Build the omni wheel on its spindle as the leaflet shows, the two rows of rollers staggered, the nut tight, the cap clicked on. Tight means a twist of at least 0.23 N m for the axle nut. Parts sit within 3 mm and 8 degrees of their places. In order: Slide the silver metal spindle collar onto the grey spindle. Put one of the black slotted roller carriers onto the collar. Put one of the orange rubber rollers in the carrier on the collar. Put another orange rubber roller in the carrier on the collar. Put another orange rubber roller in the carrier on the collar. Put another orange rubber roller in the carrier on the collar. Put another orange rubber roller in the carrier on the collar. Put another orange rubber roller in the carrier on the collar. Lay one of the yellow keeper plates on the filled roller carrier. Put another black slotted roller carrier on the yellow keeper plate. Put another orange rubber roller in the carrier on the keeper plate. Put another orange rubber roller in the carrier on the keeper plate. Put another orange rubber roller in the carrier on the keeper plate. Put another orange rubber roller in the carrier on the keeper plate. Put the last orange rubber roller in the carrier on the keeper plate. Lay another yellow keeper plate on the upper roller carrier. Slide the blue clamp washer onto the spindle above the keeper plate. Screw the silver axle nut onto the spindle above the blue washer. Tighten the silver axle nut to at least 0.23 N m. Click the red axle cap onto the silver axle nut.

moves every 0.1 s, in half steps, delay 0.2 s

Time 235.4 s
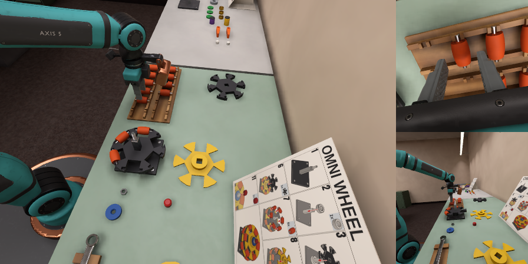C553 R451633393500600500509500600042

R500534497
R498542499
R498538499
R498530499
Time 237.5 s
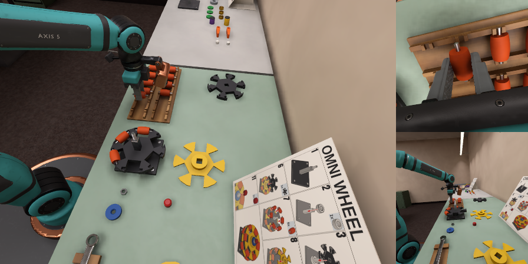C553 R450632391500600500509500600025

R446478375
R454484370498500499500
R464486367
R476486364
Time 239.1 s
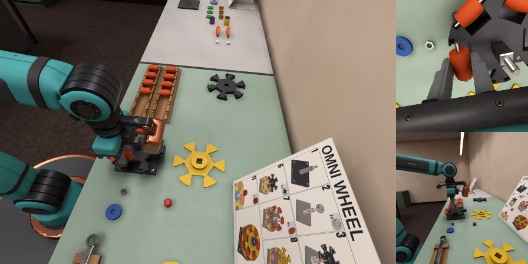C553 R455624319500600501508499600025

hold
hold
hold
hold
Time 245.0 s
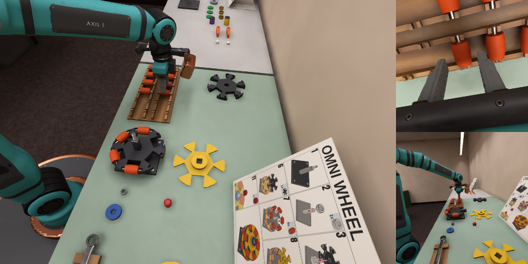C553 R472634405500600500509500600041

R498528499
R498516499
hold
hold
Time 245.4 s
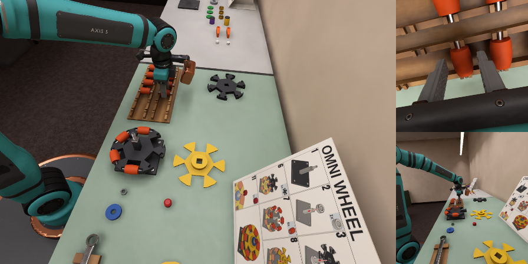C553 R472640405500600500509500600041

hold
R498498499501500498460
hold
hold
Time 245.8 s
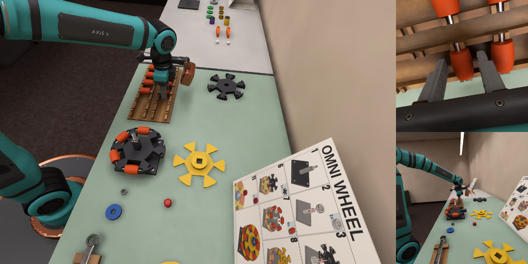C553 R472641405500600500509500600041

hold
R498488499
R500472497
R499450484500496500500
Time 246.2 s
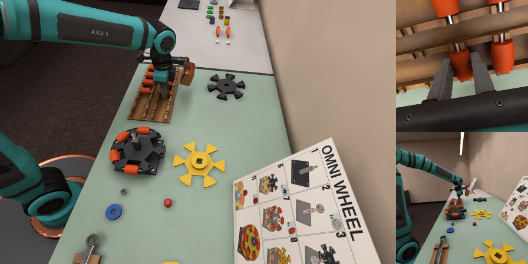C553 R472641405500600500509500600025

R498432464500488500500
R498432433500476500500
R500446402500464500500
R500466381498456499500
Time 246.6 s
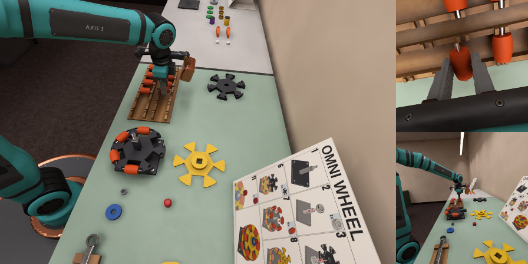C553 R472634402500600500505500600025

R501480369498452499500
R499486365498450499500
R500488364498448499500
R500490364497448500500
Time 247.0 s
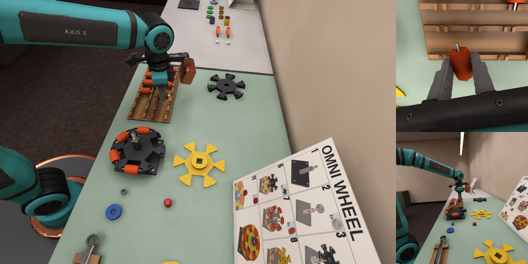C553 R472629383500600501482499598025

R500490364497448500500
R500488364497448500500
R500488364498448499500
R500488364498448499500
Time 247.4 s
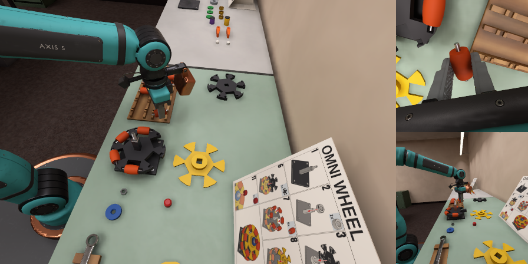C553 R472627362500600501455499589025

R500490364498450499500
R500492368498452499500
R498494377497454500500
R498504401497462500500
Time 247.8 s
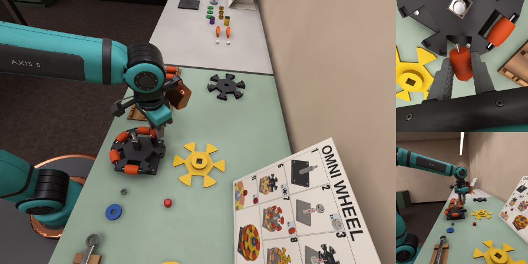C553 R473625340500600501431500573025

R500516434497474500500
R499520463
R500516483
hold
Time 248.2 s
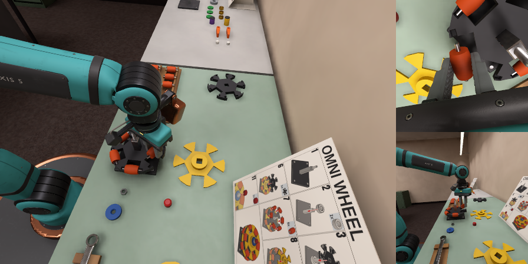C553 R473627325500600500418500558025

hold
hold
hold
R499508502
R499520502
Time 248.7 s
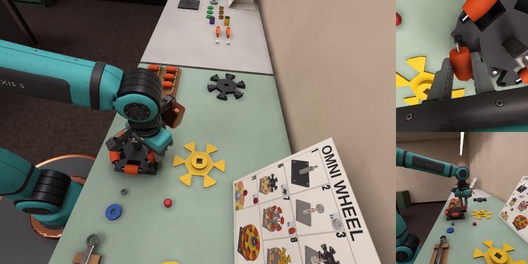C553 R473628324500600500418500557025

R499526502
R497528500
R498524499
R498522499
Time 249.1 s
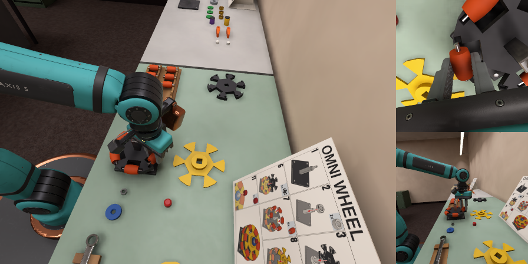C553 R473631324500600500418500557025

R498522499
R497520500
hold
hold
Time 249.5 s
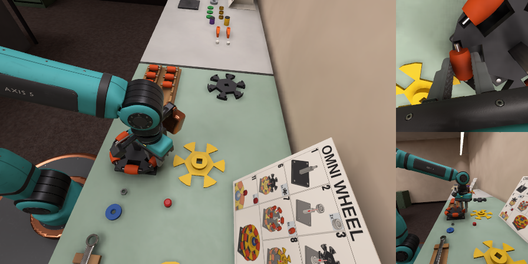C553 R473636324500600500418500557025

hold
hold
R498498499500500500514
R498498499500500500508
hold
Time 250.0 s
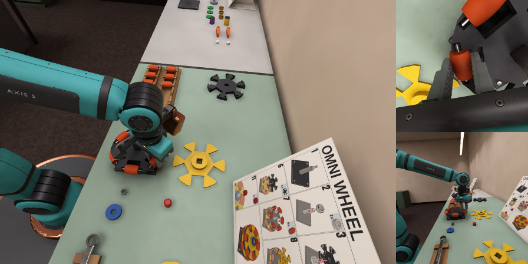C553 R473637324500600500418500557025

hold
R499488502
R499472502
R498446506500502500500
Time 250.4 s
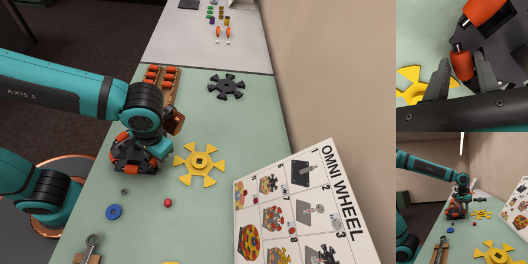C553 R473637324500600500418500557033

R495416514500506500500
R487412540500516500500
R478428577500528500500
R469460610500540500500
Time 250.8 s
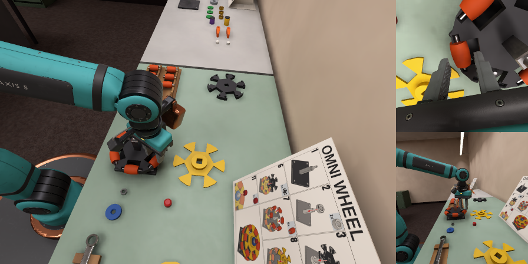C553 R473628325500600500419500558033

R466488630500548500500
R463508637503550500500
R460520641503552500500
R459524642503552500508
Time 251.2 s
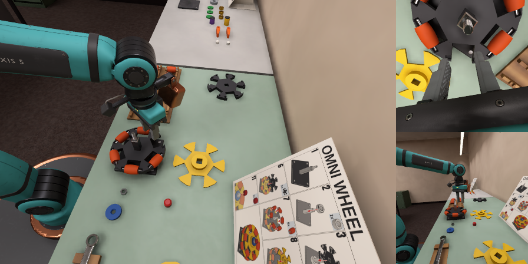C553 R468622342500600499433501574033

R459524642502552501500
R461524643502552501500
R461524643502552501500
R461524643503554500500
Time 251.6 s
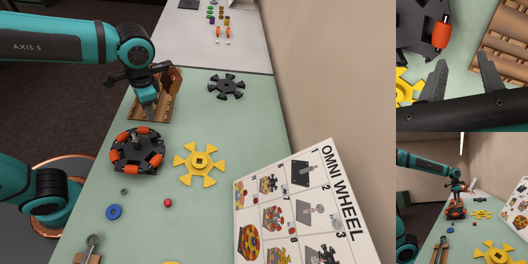C553 R463625365500600499457501590041

R459524642503554500500
R461524636503552500500
R464522628502548501500
R470518609502540501500
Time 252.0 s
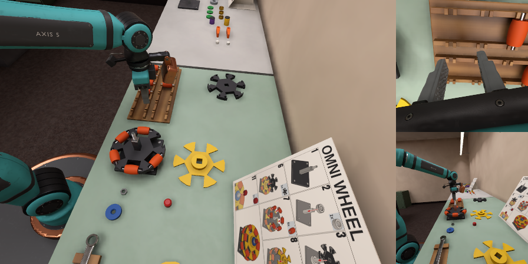C553 R457629387500600499485501599041

R477514582502530501500
R485510553502520501500
R491504528
hold
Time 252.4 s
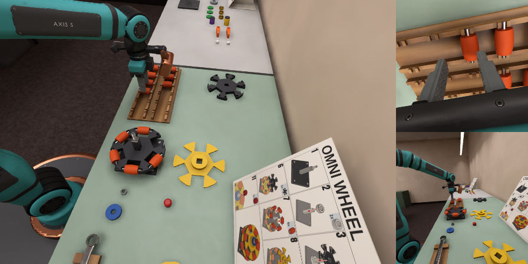C553 R452632404500600499506501600041

hold
hold
hold
R500508497
R500520497
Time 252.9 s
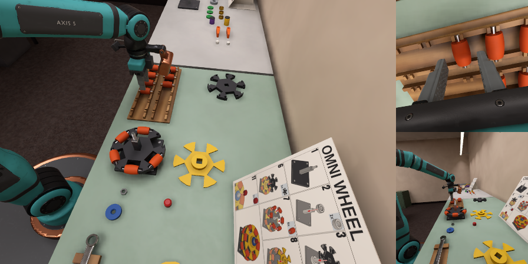C553 R452633407500600500509500600041

R500534497
R498542499
R497538498
R497530498
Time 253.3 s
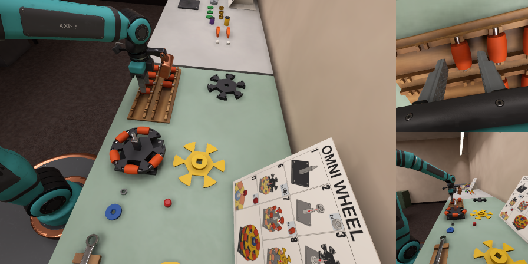C553 R452636406500600500509500600041

R498516499501500498500
hold
hold
hold
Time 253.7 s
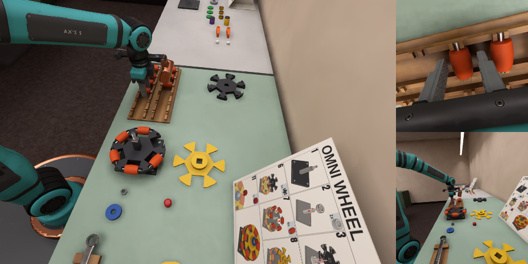C553 R452641406500600500509500600041

R497498498500500500460
hold
hold
hold
R498494499
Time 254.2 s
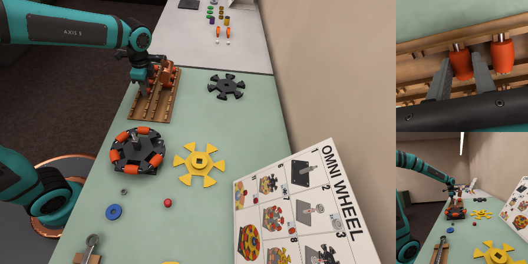C553 R452641406500600500509500600028

R498480499
R501462496
R505440479500508500500
R511428459500518500500
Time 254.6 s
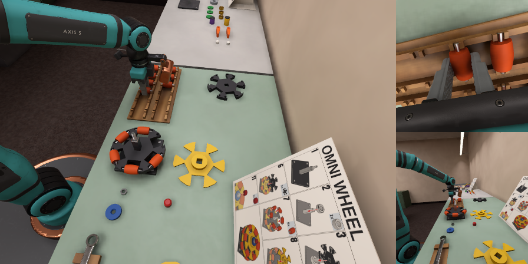C553 R452640406500600500509500600026

R523438433500530500500
R529458413500540500500
R534476399500546500500
R536484393498550499500
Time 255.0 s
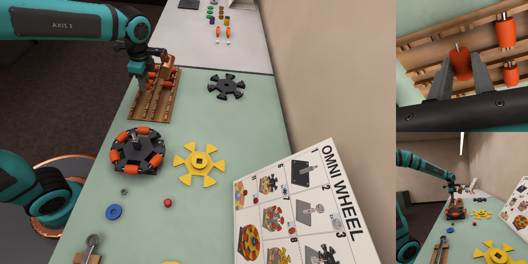C553 R454631400500600500520500598026

R535488390498550499500
R536488389498550499500
R536488389498550499500
R538488390498550499500
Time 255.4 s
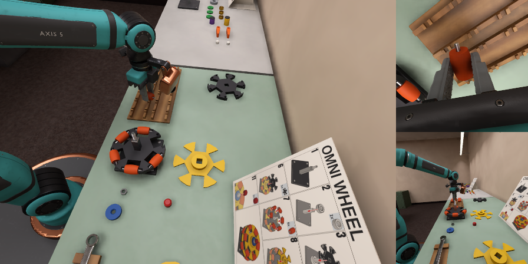C553 R460628383500600501545499589026

R537490392498550499500
R537490392498550499500
R537490392498550499500
R535490390497550500500
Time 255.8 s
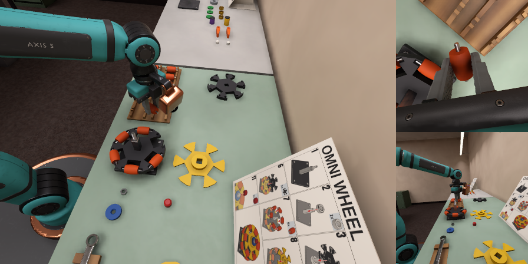C553 R466626366500600501568499573026

R533494396497546500500
R530498409497540500500
R521510434498530499500
R514518459498520499500
